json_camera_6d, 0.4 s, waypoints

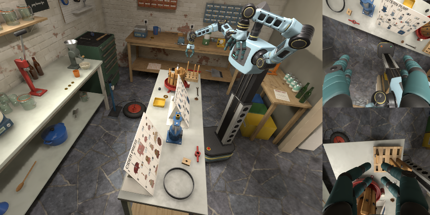R 321 -597 1866, -5 75 66, 98 17 -12, 21, tips 19 -19 131, 19 18 131, -19 18 131, -19 -18 131. L 439 -332 986, -5 75 66, -20 -66 73, 112, tips 19 66 131, 19 -66 131, -19 -66 131, -19 66 131. Base. Camera 1022, 6 -75 -66
{"right": {"position": [0.321, -0.597, 1.866], "rotation": [0.200, -0.639, 0.743, 0.978, 0.172, -0.115], "gripper": 0.021, "thumb": [0.019, -0.019, 0.131], "index": [0.019, 0.018, 0.131], "middle": [-0.019, 0.018, 0.131], "ring": [-0.019, -0.018, 0.131]}, "left": {"position": [0.439, -0.332, 0.986], "rotation": [-0.979, 0.089, -0.182, -0.196, -0.655, 0.730], "gripper": 0.112, "thumb": [0.019, 0.066, 0.131], "index": [0.019, -0.066, 0.131], "middle": [-0.019, -0.066, 0.131], "ring": [-0.019, 0.066, 0.131]}, "base": [0.000, 0.000, 0.000]}

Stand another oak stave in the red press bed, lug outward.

{"right": {"position": [0.323, -0.538, 1.927], "rotation": [0.212, -0.635, 0.743, 0.976, 0.180, -0.125], "gripper": 0.021, "thumb": [0.019, -0.019, 0.131], "index": [0.019, 0.018, 0.131], "middle": [-0.019, 0.019, 0.131], "ring": [-0.019, -0.018, 0.131]}, "left": {"position": [0.437, -0.332, 0.986], "rotation": [-0.979, 0.089, -0.183, -0.195, -0.656, 0.729], "gripper": 0.112, "thumb": [0.019, 0.066, 0.131], "index": [0.019, -0.066, 0.131], "middle": [-0.019, -0.066, 0.131], "ring": [-0.019, 0.066, 0.131]}, "base": [0.000, 0.000, 0.000]}
